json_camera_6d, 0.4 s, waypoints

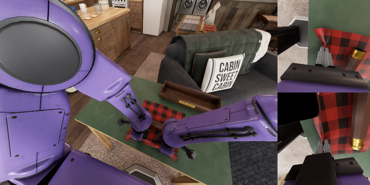R 123 274 512, 0 66 75, 43 -68 60, 8. L 3 234 548, 0 66 75, 43 -68 60, 3. Base. Camera 591, 0 -66 -75
{"right": {"position": [0.123, 0.274, 0.512], "rotation": [-0.902, -0.326, 0.283, 0.432, -0.676, 0.597], "gripper": 0.008}, "left": {"position": [0.003, 0.234, 0.548], "rotation": [-0.903, -0.324, 0.283, 0.430, -0.678, 0.596], "gripper": 0.003}, "base": [0.000, 0.000, 0.000]}

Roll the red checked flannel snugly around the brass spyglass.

{"right": {"position": [0.122, 0.275, 0.513], "rotation": [-0.900, -0.331, 0.284, 0.437, -0.676, 0.594], "gripper": 0.005}, "left": {"position": [0.001, 0.234, 0.550], "rotation": [-0.902, -0.326, 0.283, 0.432, -0.675, 0.598], "gripper": 0.006}, "base": [0.000, 0.000, -0.001]}
